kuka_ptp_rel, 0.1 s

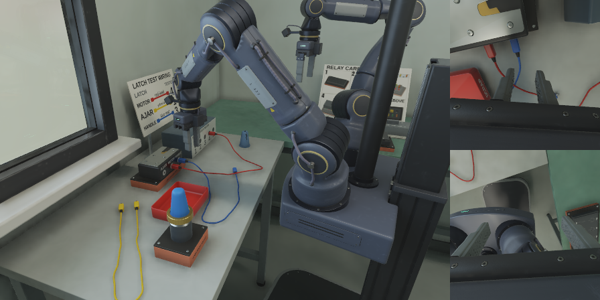R joints -37 -18 -5 114 -18 95 33, 240 -202 308, 0 0 -100, 0 -100 0, 110. L joints 0 36 15 94 -32 61 26, 490 147 108, -1 -1 -100, -9 -100 1, 32. Torso joints 534. Base. Camera -75 840 499, 48 -77 -42, -85 -53 0

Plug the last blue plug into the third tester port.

L: PTP_REL {A1 -0.20, A2 -0.85, A3 2.01, A4 3.56, A5 -1.50, A6 -1.20, A7 -2.84}
